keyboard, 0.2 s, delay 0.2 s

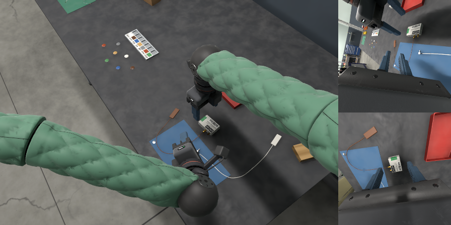R 50 720 461, 0 100 -1, 77 1 64, 67. L -11 686 339, -9 50 86, 38 82 -43, 24. Camera 802, -7 84 53, 100 9 0

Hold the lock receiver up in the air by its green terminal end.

L> f1
